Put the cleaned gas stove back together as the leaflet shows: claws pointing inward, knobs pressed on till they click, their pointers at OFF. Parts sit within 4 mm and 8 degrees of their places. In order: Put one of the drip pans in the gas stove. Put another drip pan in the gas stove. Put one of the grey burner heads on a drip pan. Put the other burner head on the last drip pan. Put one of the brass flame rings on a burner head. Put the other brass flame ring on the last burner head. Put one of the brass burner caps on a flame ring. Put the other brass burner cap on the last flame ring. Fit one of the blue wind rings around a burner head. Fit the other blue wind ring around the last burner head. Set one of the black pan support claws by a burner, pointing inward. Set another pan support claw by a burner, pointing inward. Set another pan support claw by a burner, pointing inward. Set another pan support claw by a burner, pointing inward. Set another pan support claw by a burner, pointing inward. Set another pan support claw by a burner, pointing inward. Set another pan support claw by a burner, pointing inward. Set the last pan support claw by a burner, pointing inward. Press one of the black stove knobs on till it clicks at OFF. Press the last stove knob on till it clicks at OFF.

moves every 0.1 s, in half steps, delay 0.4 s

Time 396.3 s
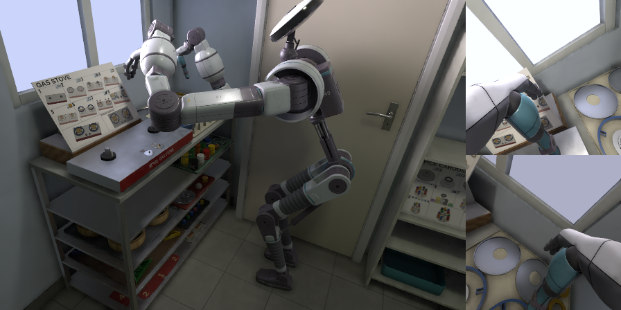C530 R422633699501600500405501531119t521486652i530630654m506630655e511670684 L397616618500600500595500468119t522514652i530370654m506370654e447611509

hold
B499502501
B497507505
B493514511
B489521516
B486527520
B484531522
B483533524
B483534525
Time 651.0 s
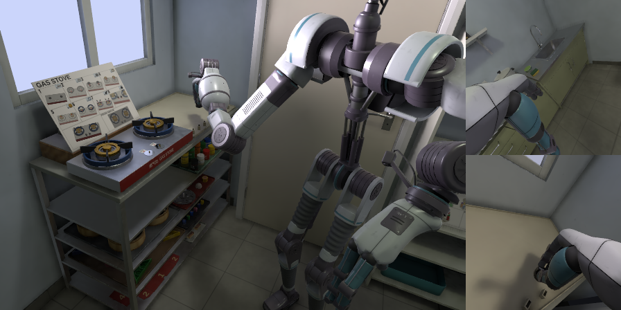C530 R458657659500600501465499594006t521544653i529570654m506571654e505650542 L569616345500600500580500559119t522514652i530370654m506370654e705552363

R465480389499524498500
R468480390499524498500
R468480390499522498500e525494446
R466478391499522498500e544526485
R466482391499522498500e547540511
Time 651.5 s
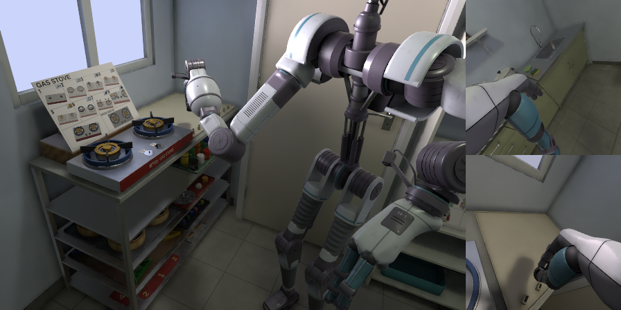C530 R450651630500600501485499599006t521544653i529570654m506571654e504644515 L569616345500600500580500559119t522514652i530370654m506370654e705552363

R466482391497522499500e536536521
R468488390497522499500e527532529
R467490388497522499500e518526533
R467496388497522499500e507512521
R468504390497522499500e499500503
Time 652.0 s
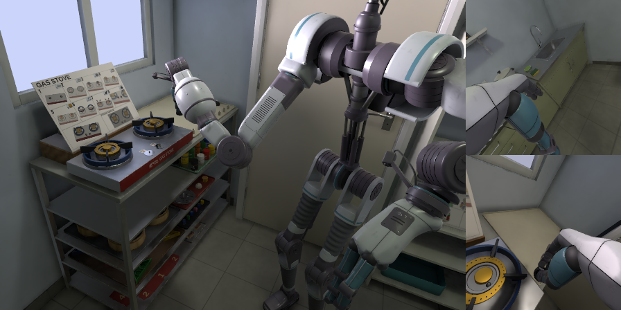C530 R441645601500600501506499600006t521544653i529570654m506571654e511645503 L569616345500600500580500559119t522514652i530370654m506370654e705552363

R466518391496522497500e495488478
R468530394496522497500e496476450
R474546414497520499500
R483558439497516499500
R491554466
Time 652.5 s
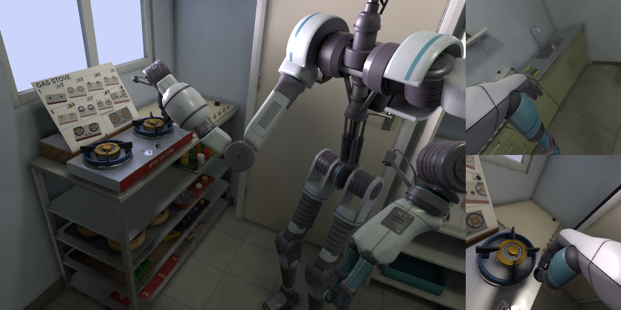C530 R433644572500600502526498596006t521544653i529570654m506571654e516650508 L569616345500600500580500559119t522514652i530370654m506370654e705552363

R495540487498504501500e513508502
R499524498
R500510500
R499502498
Rt504526490m501492497
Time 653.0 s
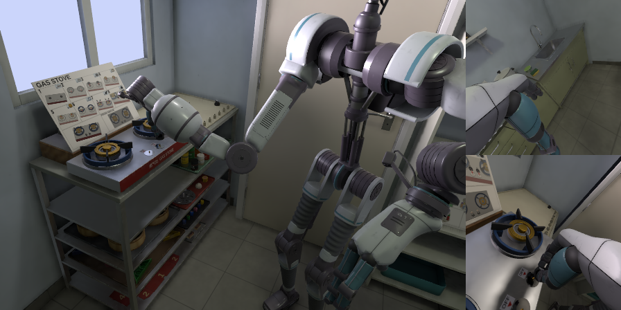C530 R428656555501600500539499592006t521544653i529570654m506571654e518646498 L569616345500600500580500559119t522514652i530370654m506370654e705552363

hold
hold
hold
R500510500e504506507
R500520500501502502500e509512513
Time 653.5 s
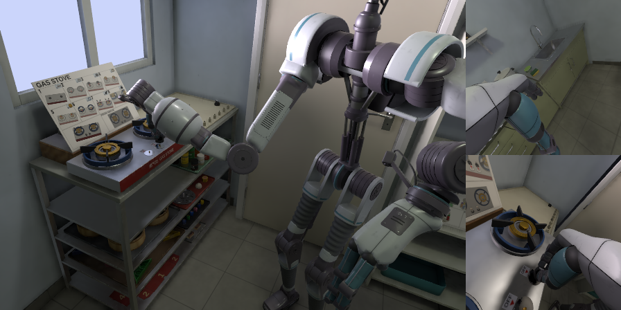C530 R428658555501600500540500592006t521544653i529570654m506571654e519647499 L569616345500600500580500559119t522514652i530370654m506370654e705552363

R500524500e509514513
R500520500e508510511
R500516500e506508508
R500512500e504504507
hold
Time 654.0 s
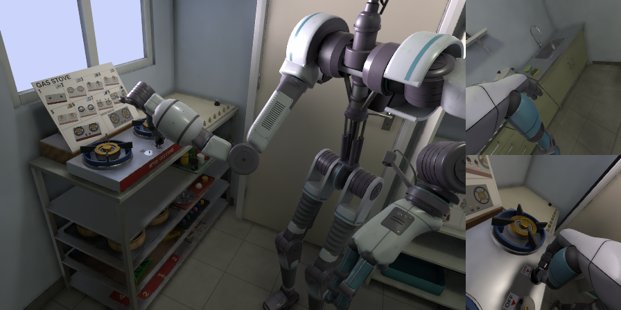C530 R428661555500600500541500591006t522544653i529570654m506571654e520649500 L569616345500600500580500559119t522514652i530370654m506370654e705552363

hold
hold
R500504500
R500508500
R500514500e506508508
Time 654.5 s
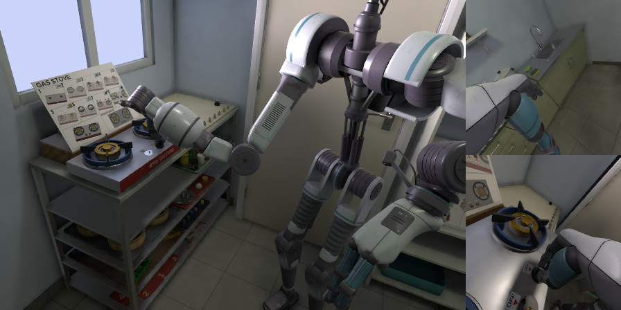C530 R428664555500600500541500591006t522544653i529570654m506571654e521650503 L569616345500600500580500559119t522514652i530370654m506370654e705552363

R500522500e508510511
R500530500e510512510
R500536500e512512509
R500536500
hold
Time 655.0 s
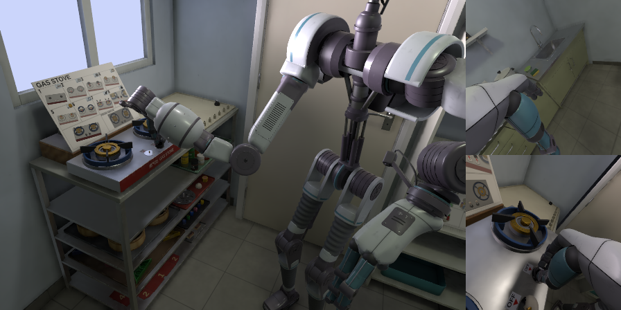C530 R428664555499600501541500591006t522544653i529570654m506571654e521651503 L569616345500600500580500559119t522514652i530370654m506370654e705552363

hold
hold
R500522500
R500510500e501496486
R500502500e498492483
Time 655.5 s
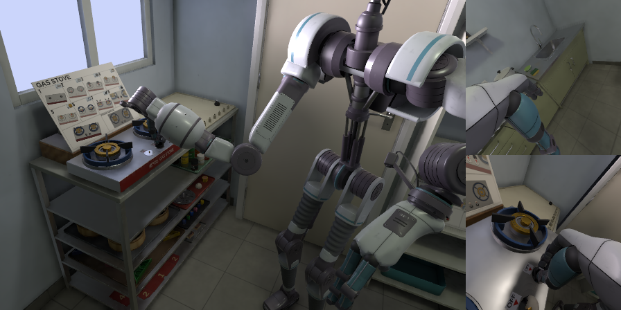C530 R428665555498600501541500591006t522544653i529570654m506571654e522652505 L570617345500600500580500559119t522514652i530370654m506370654e705552363

R500496500e498492488
hold
hold
hold
hold
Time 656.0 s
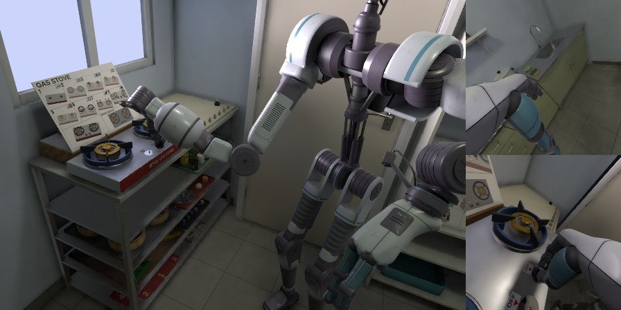C530 R428665555500600500541500591006t522544653i529570654m506571654e521651503 L569617345500600500580500559119t522514652i530370654m506370654e705552363

Rt502520493i500487495m500494497
R500500500t501507498i500495498m500498499
Rt500499500i500501500m500501500
hold
Rt500499500m500501500
Ri500501500
Rt500498500i500503500m500503500
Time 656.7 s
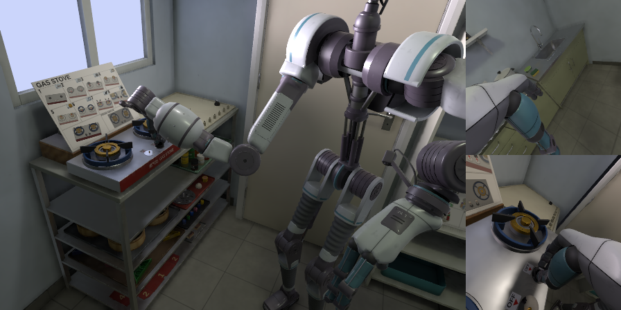C530 R428664555500600500541500591008t522543653i529571655m506572654e521650502 L569616345500600500580500559119t522514652i530370654m506370654e705552363

Rt500496500i500504500m500504500
hold
Rt500498500i500503500
R500498500
R501490502t500501500i501499500m500499500
R502476504t500503499i500497499e492490489
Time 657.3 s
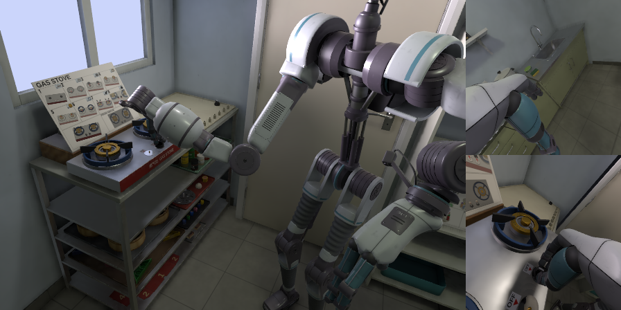C530 R428664555500600500541500591016t521539653i529576655m506576654e521650502 L569616345500600500580500559119t522514652i530370654m506370654e705552363

R503462510t500501500i500499500e485482481
R510448531500504500500e476478485
R520442558500510500500t500500501e470480498
R527452583500512500500e468488517
R530466602502512499500e472498536
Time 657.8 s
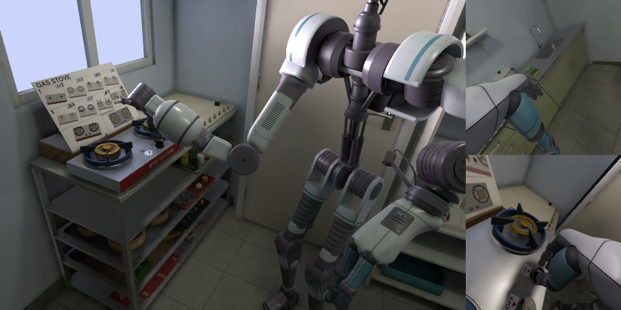C530 R428661556500600500541500591016t521540653i530575654m506576655e520650502 L569616345500600500580500559119t522514652i530370654m506370654e705552363

R532482610502512499500e473498535
R532490610500512500500e467480506
R534496609500512500500e458460482
R535502608502512499500e455460488
R535506608504512498500e464482522
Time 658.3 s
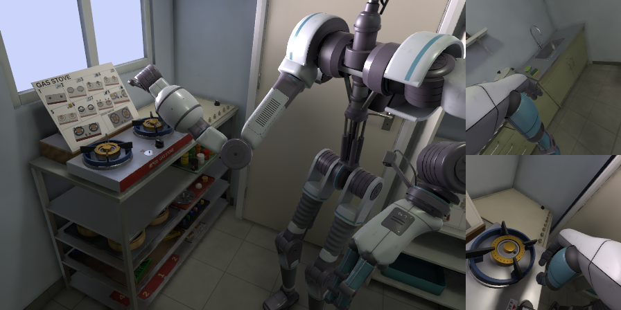C530 R434649575499600500548500588016t521540653i530576655m506576655e513646503 L569616345500600500580500559119t522514652i530370654m506370654e705552363

R535508611504512498500
R533508612502512499500
R533508612502512499500
R534508609502512499500e464486551
R535506608503512501500e459478547
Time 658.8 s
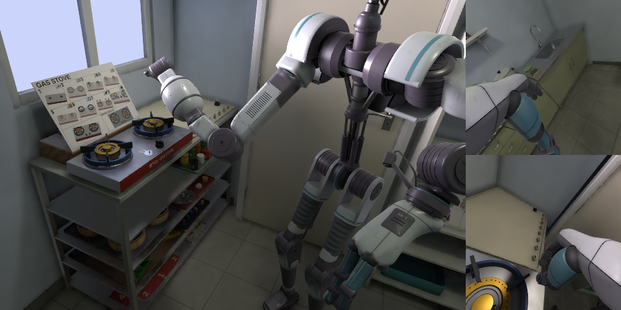C530 R443648604500600500558500582016t521540653i530576655m506576655e503639505 L569617345500600500580500559119t522514652i530370654m506370654e705552363

R533506607501512502500
R534508609502512499500
R535506611502512499500
R533506612503512501500
R532506610501512502500
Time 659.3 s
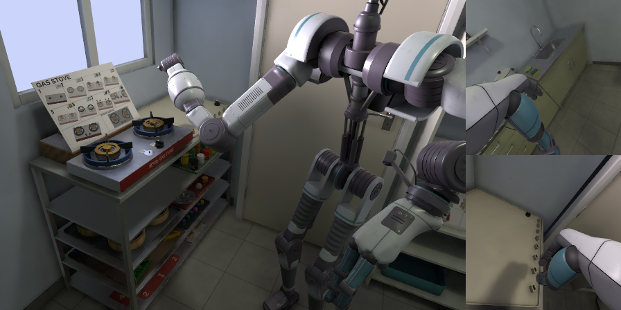C530 R452650633500600500567500575016t521540653i530576655m506576655e494637521 L569616345500600500580500559119t522514652i530370654m506370654e705552363

R534508609500512500500
R535506608502512499500
R534506609503512501500
R534506609501512502500
R534506609501510502500
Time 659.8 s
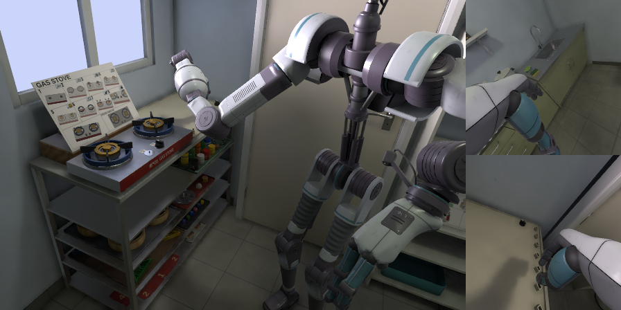C530 R461652663500600499575500567016t521540653i530576655m506576655e488635544 L569616345500600500580500559119t522514652i530370654m506370654e705552363

R534506609503510501500
R535508611503512501500
R533508612502512499500
R532510610502512499500
R533516607501512502500
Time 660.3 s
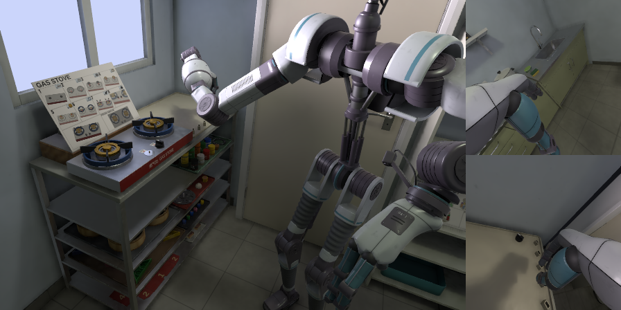C530 R470654692500600499581500558016t521540653i530576655m506576655e486630569 L569616345500600500580500559119t522514652i530370654m506370654e705552363

R532522606501512502500
R527532592503510501500
R522542575503508501500
R515542544503506501500
R507534521
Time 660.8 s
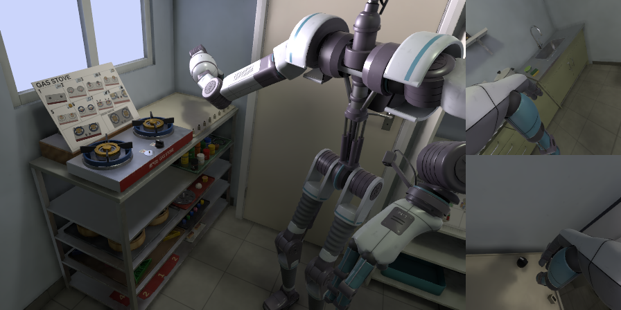C530 R479657721501600499587500549016t521540653i530576655m506576655e489621596 L569616345500600500580500559119t522514652i530370654m506370654e705552363

R502524504
R500510500
R500504500
hold
hold
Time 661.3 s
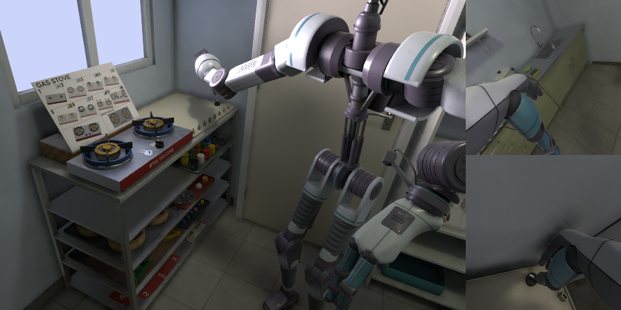C530 R483667735500600500590500544016t521540653i530576655m506576655e496614613 L569616345500600500580500559119t522514652i530370654m506370654e705552363

hold
hold
R498514501
R498530501
R498544501
R500548500
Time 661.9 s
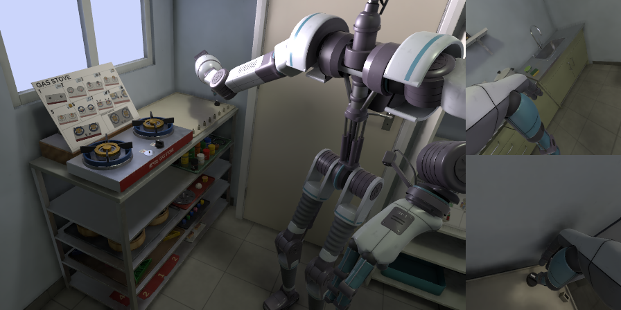C530 R483668735500600500590500544016t521540653i530576655m506576655e496615613 L569616345500600500580500559119t522514652i530370654m506370654e705552363

R499538498
R499526498t500503500i500498500m500498500
R500518500t500506500i500494500m500495500
R500514500m500495500
R500508500t500506500i500494500m500495500
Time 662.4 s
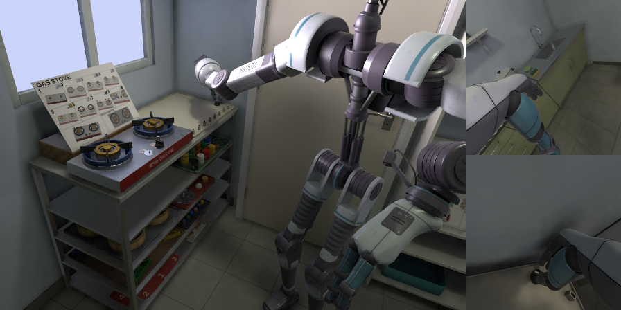C530 R483676735501600500590499544016t521540653i530576655m506576655e498616615 L569616345500600500580500559119t522514652i530370654m506370654e705552363

Rt501506498i500496498m500499499
Rt502517494i500490496m500496498
Rt503527489i500484493m500493496
Rt503528489i499482493m500491496
Rt503528489i499481493
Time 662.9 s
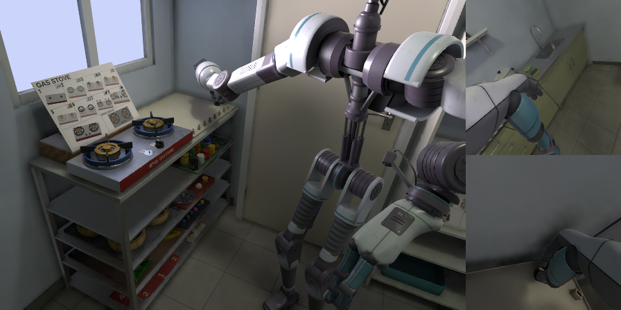C530 R483680735500600500590499544009t521543654i530572655m506572655e499617615 L569616345500600500580500559119t522514652i530370654m506370654e705552363

hold
Rm501491496
hold
R500500500
R500494500
R498480496499498498500
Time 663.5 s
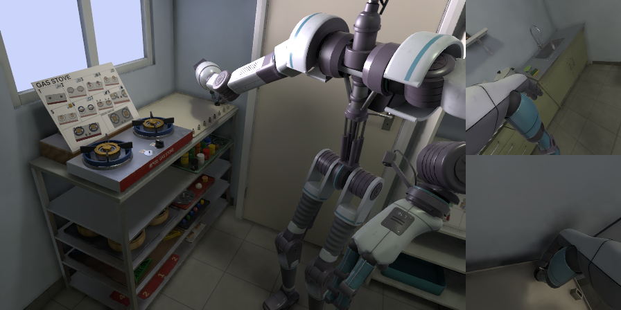C530 R482680735500600500590499544006t521545653i529571655m506572654e499617615 L569616345500600500580500559119t522514652i530370654m506370654e705552363

R496462488
R491446466500496500500
R482438441500492500500
R473442417500490500500e458528409
R469452403500490500500
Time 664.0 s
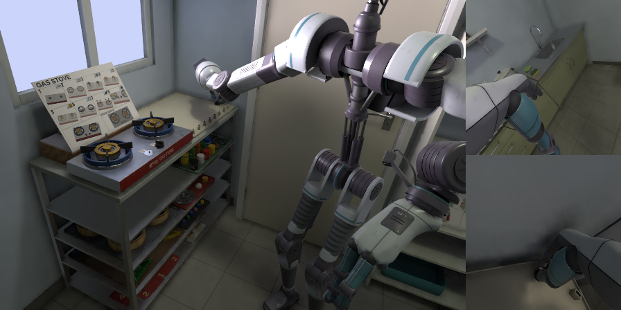C530 R482679735501600500590499544006t521545653i530571655m506572654e499617614 L569616345500600500580500559119t522514652i530370654m506370654e705552363

R468464394497490499500
R467472393499490498500
R467478393499490498500
R466482391497490499500
R465482392497490499500
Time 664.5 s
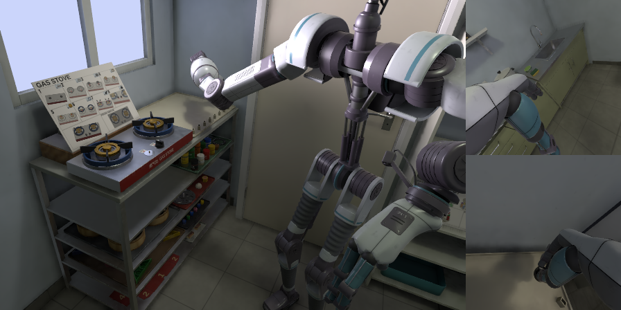C530 R477664718500600501587500550006t521545653i530571655m506572654e490623595 L569616345500600500580500559119t522514652i530370654m506370654e705552363

R464484390499488498500
R465484389499488498500
R466484391497490499500
R466484391497490499500
R465484392499490498500
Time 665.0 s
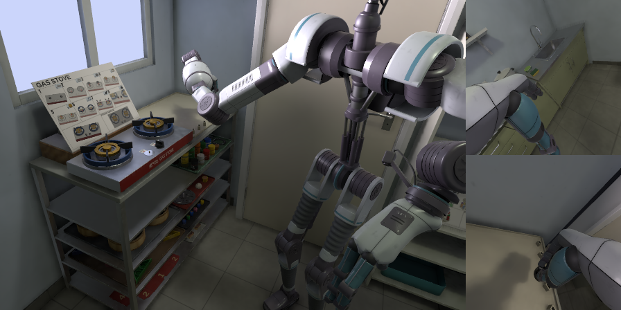C530 R468658690500600500581500558006t521545653i530571655m506572654e486631569 L569616345500600500580500559119t522514652i530370654m506370654e705552363

R466484391499490498500
R466484391497490499500
R465484392497490499500
R465484392499490498500
R465484392500488500500
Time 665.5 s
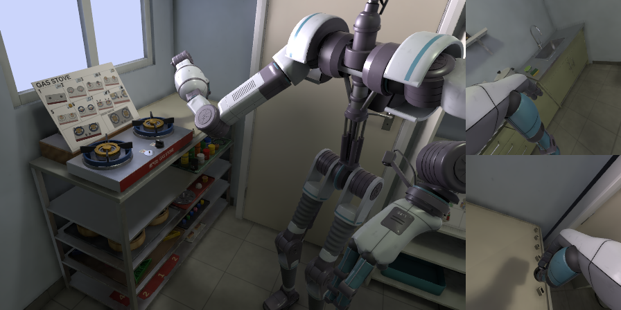C530 R459653661500600501575499566006t521545653i530571655m506572654e487634544 L569616345500600500580500559119t522514652i530370654m506370654e705552363

R465484392498488501500
R466484391497490499500
R467484393499490498500
R465484392499490498500
R465484392500490500500
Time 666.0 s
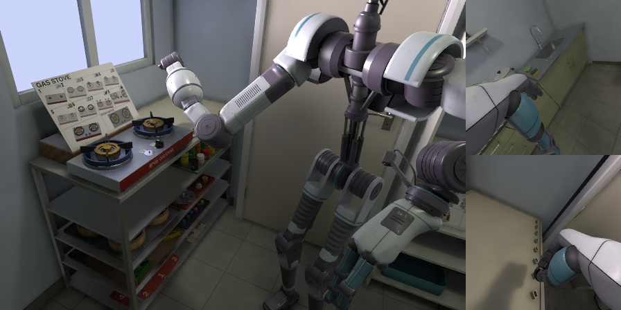C530 R450649632500600501568499573006t521545653i530571655m506572654e491634521 L569616345500600500580500559119t522514652i530370654m506370654e705552363

R466482394498490501500e524488439
R466482394497490499500e531512470
R466484394499490498500e539538504
R466490394499488498500e539550522
R465494392498488501500e531530506
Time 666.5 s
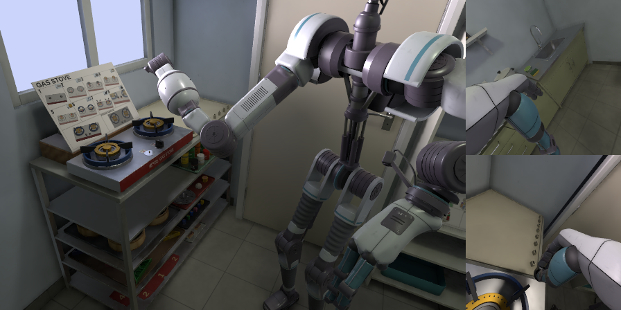C530 R441644603501600501561499580006t521545653i530571655m506572654e497631501 L569616345500600500580500559119t522514652i530370654m506370654e705552363

R466498391496490500500
R465504389496490500500
R465510389498490501500
R466524394500488500500
R468538402500488500500e523498472
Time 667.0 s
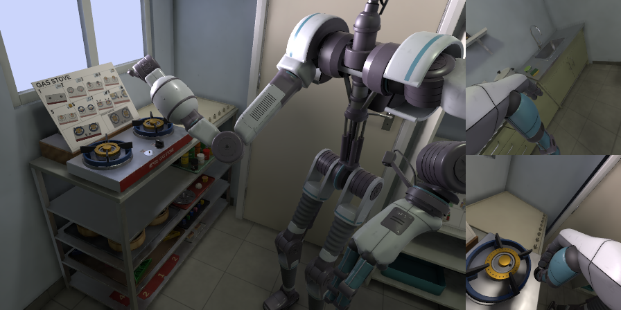C530 R432641575501600501552498585006t521545653i530571655m506572654e506639499 L569616345500600500580500559119t522514652i530370654m506370654e705552363

R475556425498490501500e526514493
R483564448498494501500e524524507
R492556472497496499500e517524516
R496540488e511520517
R499524498
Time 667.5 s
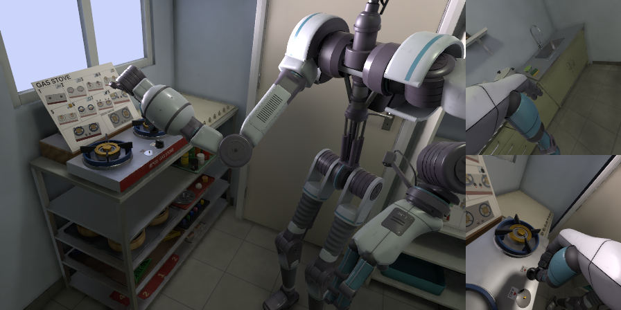C530 R423645546501600501544499590006t521545653i530571655m506572654e512635488 L569616345500600500580500559119t522514652i530370654m506370654e705552363

hold
R500502500
hold
hold
hold
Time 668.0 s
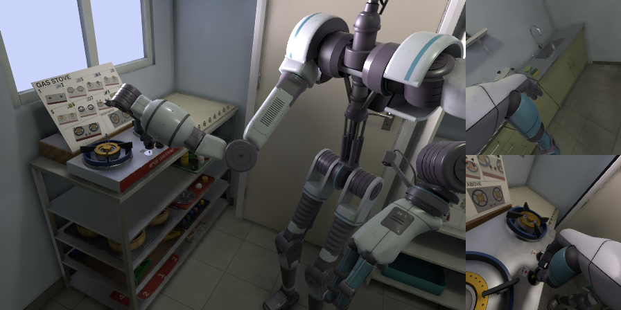C530 R421658538501600500540499591006t521545653i530571655m506572654e516640490 L569616345500600500580500559119t522514652i530370654m506370654e705552363

hold
R498510501501498502500e506510511
R496518502502498504500e509518518
R499524503501498502500e509518518
R498520501e508512514
R499516498e506508511
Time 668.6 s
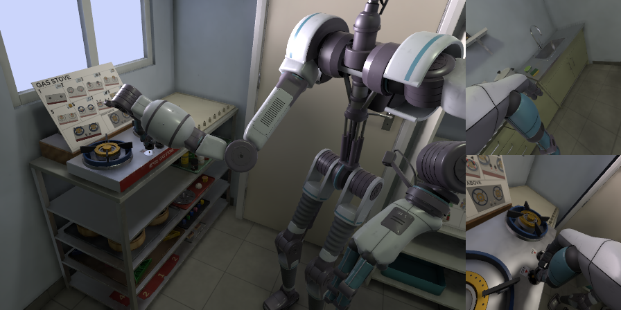C530 R421658538501600500540500591006t521545653i530571655m506572654e516640490 L569616345500600500580500559119t522514652i530370654m506370654e705552363

R502512499e505508509
R502508499
hold
hold
hold
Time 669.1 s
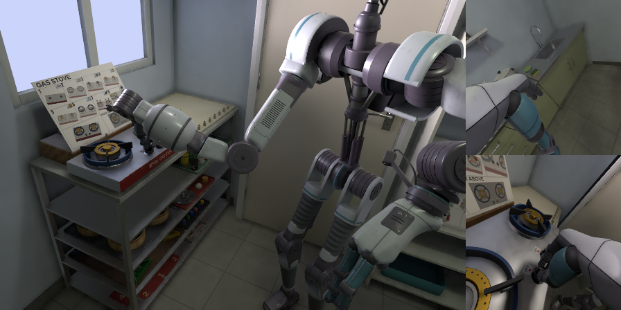C530 R421663539500600501539500592006t521545653i530571655m506572654e518644494 L569616345500600500580500559119t522514652i530370654m506370654e705552363

R500504500
R500508500
R500514500
R500522500e506510511
R500530500e509514516
R501534502e509516513
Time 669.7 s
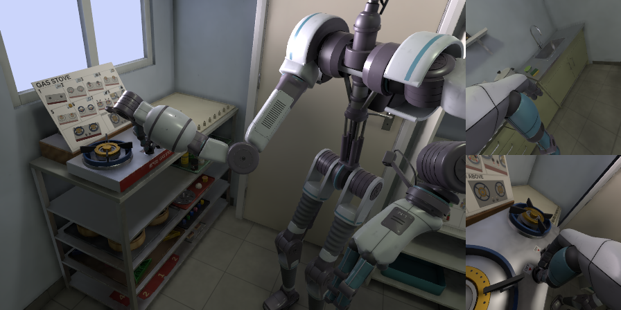C530 R421664538500600501539500592006t521545653i530571655m506572654e518645495 L569616345500600500580500559119t522514652i530370654m506370654e705552363

R499536503e509512509
hold
hold
hold
R500522500
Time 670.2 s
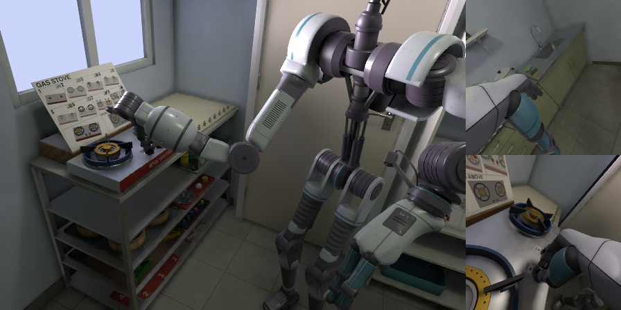C530 R421665538498600501539500592006t521545653i530571655m506572654e518646497 L570616345500600500580500559119t522514652i530370654m506370654e705552363

R500508500e502496487
R498502501e500492484
R500496500e501492488
R501496502
hold
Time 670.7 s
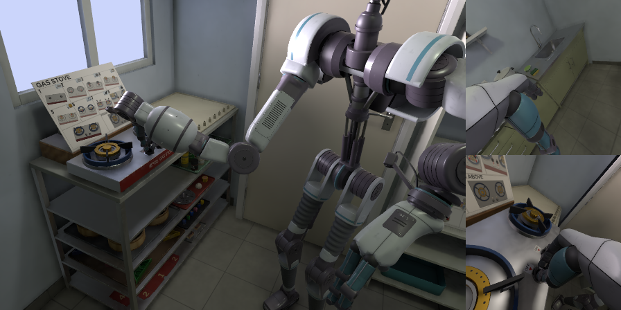C530 R421665538499600501539500592006t521545653i530571655m506571654e518646497 L569617345500600500580499559119t522514652i530370654m506370654e705552363

R501496502
hold
Rt502521492i500486494m500493497
R500498500t501507498i500495498m500498499
R501500502t500499500i500501500m500501500
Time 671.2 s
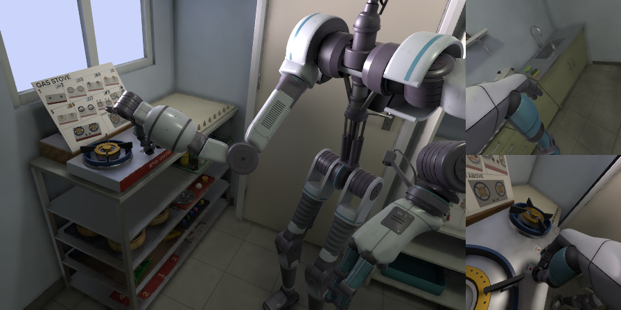C530 R421664538500600500539500592006t521545653i530571655m506572654e518645495 L569616345500600500580500559119t522514652i530370654m506370654e705552363

hold
Ri500501500m500501500
R500502500t500500499m500501500
Rt500498500i500503500m500503500
Rt500495500i500505500m500505500
Rm500504500
Rt501498500m500502500
hold
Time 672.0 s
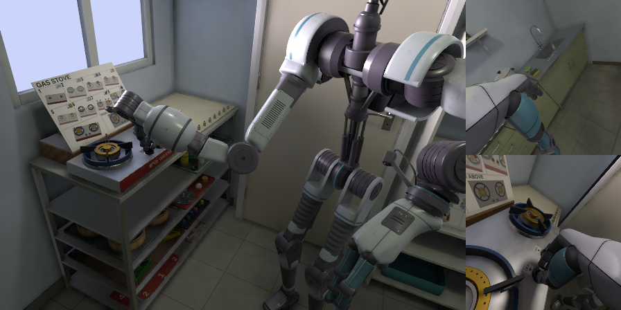C530 R421664539500600501539500592011t521542653i530573655m506574654e518645495 L569616345500600500580500559119t522514652i530370654m506370654e705552363

hold
R502490499
R502476499t500499500i500501500m500501500e495490487
R500454500t500496500i500504500m500504500e489476474
R502438499t500492500i500507500m500508500e485468467
R509418495t500490500i500510500m500510500e484460458
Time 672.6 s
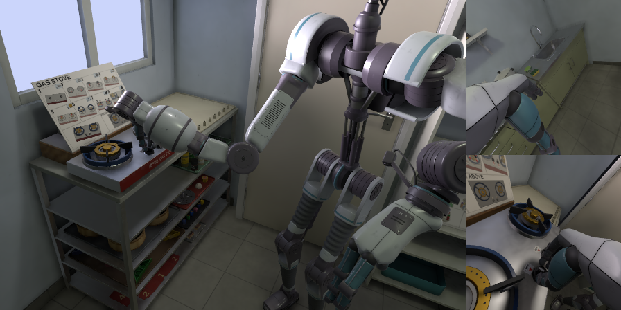C530 R421664539500600501539500592020t522538653i530578655m506578654e518645495 L569616345500600500580500559119t522514652i530370654m506370654e705552363

R521410493t500489500i500511500m500511500e490456448
R537408485t500489500i500511500m500511500e502456440
R549416478t500489500i500511500m500511500e515462440
R555432475t500488500i500511500m500511500e523470445
R549446478t500492500m500507500e524476455
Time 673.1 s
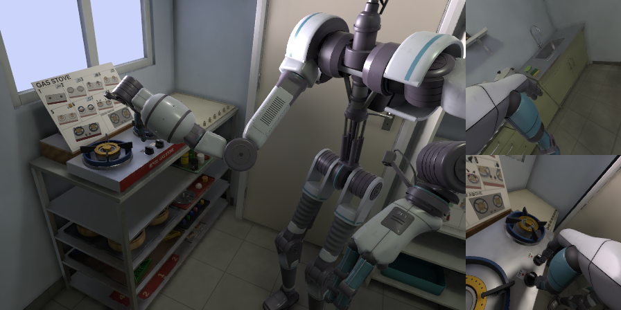C530 R422648538499600500539500592037t521529654i530587655m506587654e515638488 L569616345500600500580500559119t522514652i530370654m506370654e705552363

R537466485e520484469
R524478489e513490482
R512492493e508496489
R505496497
hold
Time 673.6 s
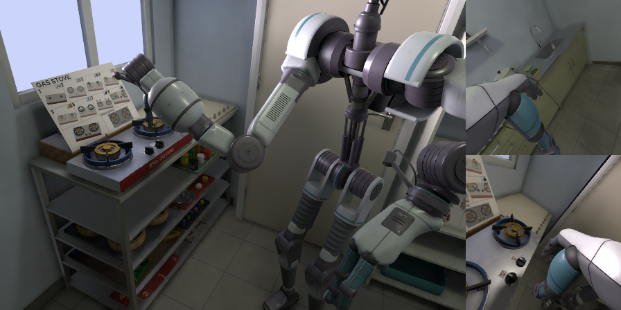C530 R434629533499600500539500592069t521514654i530603655m506603654e519629473 L569616345500600500580500559119t522514652i530370654m506370654e705552363

R502498499
hold
R500500500
hold
hold
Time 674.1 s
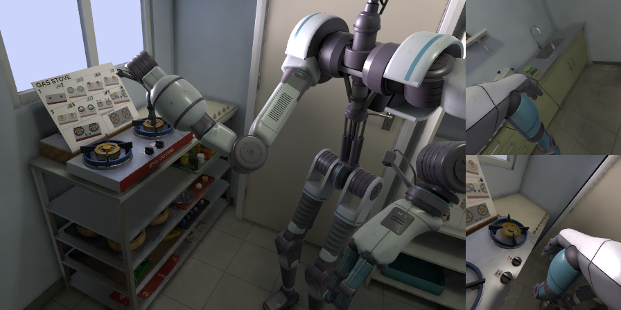C530 R437627532500600501539500592070t521513654i530603655m506603654e520627471 L569616345500600500580500559119t522514652i530370654m506370654e705552363

hold
hold
hold
hold
hold
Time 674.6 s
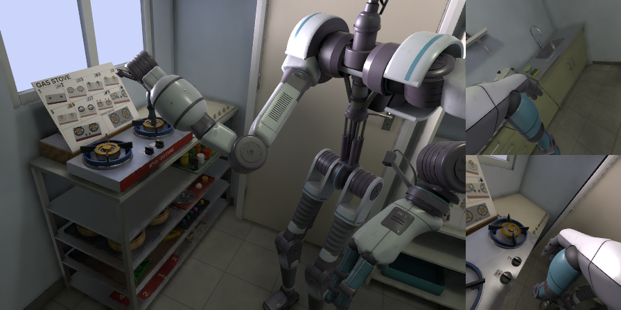C530 R437627532500600501539500592070t521513654i530603655m506603654e520627471 L569616345500600500580500559119t522514652i530370654m506370654e705552363

hold
hold
hold
